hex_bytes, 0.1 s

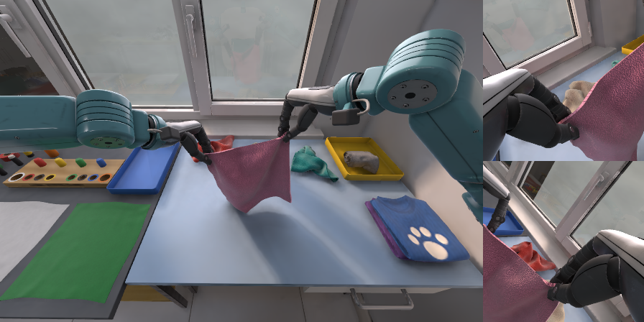R 98 223 331, -25 96 15, -45 -25 86, 0, tips 15 38 126, 20 51 126, 4 50 126. L -83 294 330, 43 90 0, -19 9 -98, 0, tips 15 -38 125, 21 -51 126, 5 -48 126. Base. Head 0 43. Camera 1220, 0 68 73, 100 0 0

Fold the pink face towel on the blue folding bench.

7F480282D8027D68A6FFF8008008008008008008008008007F17EF7BB82B77E7DBFFF800800800800800800800800800800800800800800
